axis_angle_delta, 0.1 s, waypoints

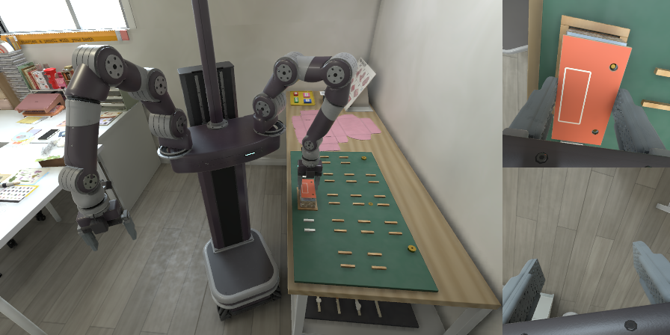R 341 -411 1033, 0 0 -100, 0 100 0, 94. L 199 305 885, 0 0 -100, 42 91 0, 59. Base. Camera 931 -165 1621, -77 23 -59, 33 94 -5

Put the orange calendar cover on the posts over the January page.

right position: 0.0 0.1 0.0
left position: 0.0 0.0 -0.5; rotation: 0.50 -0.86 0.07 0.1; gripper: 5.8
base: 0.0 0.0 -0.1
